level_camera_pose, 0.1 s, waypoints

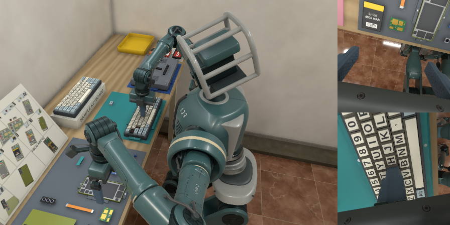R -87 840 1005, 0 100 0, 97 0 -23, 0. L -149 683 495, 0 100 0, 22 0 98, 110. Base. Camera 887, 3 64 77, 100 -4 0
R478710501500600500597500477000 L463671374500600500522500598110 B500500500

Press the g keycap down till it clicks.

R478713501500600500597500476000
